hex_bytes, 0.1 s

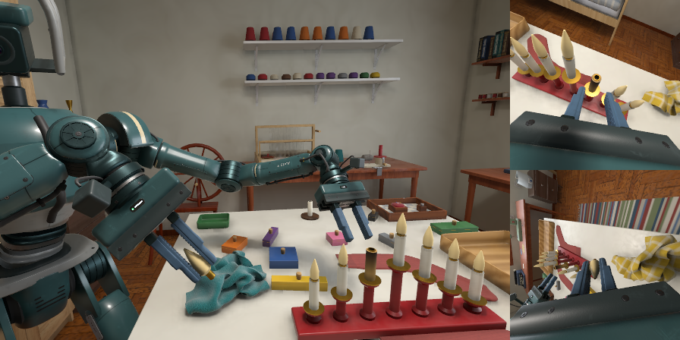R -76 186 311, 67 74 -7, -69 58 -43, 17. L 216 258 536, 17 68 -71, -97 0 -24, 36. Base. Camera 1206, -1 20 98, 100 3 0

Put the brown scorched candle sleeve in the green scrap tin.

800800800800800800DF080C7F58AC800800800B5F800800800
